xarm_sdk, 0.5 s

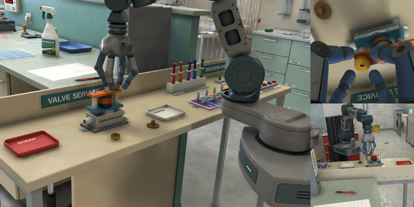R 554 -204 136, 0 0 -100, 97 -25 0, 41, tips 0 -30 157, 30 0 158, 0 30 158, -30 0 157. Base. Camera 437 852 439, -1 -94 -33, -100 -1 6
arm.set_servo_cartesian([553.5, -204.3, 136.3, 179.8, 0.2, 75.3])
arm.set_gripper_position(220)
arm.move_thumb(0.0, -30.2, 157.4)
arm.move_index(30.3, 0.0, 157.8)
arm.move_middle(0.0, 30.3, 157.7)
arm.move_ring(-30.3, 0.0, 157.2)
base.move(0.0, 0.0, 0.0)

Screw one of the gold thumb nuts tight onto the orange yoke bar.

arm.set_servo_cartesian([553.6, -204.3, 136.0, 180.1, 0.0, 143.7])
arm.set_gripper_position(219)
arm.move_thumb(0.0, -29.6, 156.7)
arm.move_index(30.2, 0.0, 157.9)
arm.move_middle(0.0, 30.1, 157.8)
arm.move_ring(-30.0, 0.0, 157.0)
